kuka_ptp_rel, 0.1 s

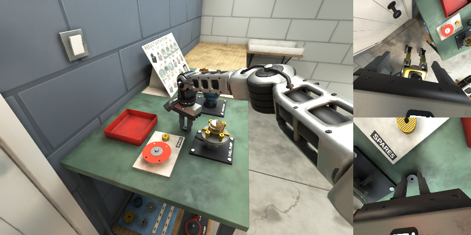R joints 88 29 -112 44 -74 72 -100, 593 -300 16, 0 0 -100, 92 40 0, 27. L joints 156 22 -124 77 -33 104 -136, 380 136 457, 0 0 -100, 0 -100 0, 110. Torso joints 431. Base. Head -25 36. Camera 119 -37 460, 73 -34 -59, -42 -91 0

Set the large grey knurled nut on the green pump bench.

R: PTP_REL {A1 0.02, A2 0.02, A3 -0.02, A4 0.06, A5 0.00, A6 -0.01, A7 0.03}
R: GRIP(38.0)
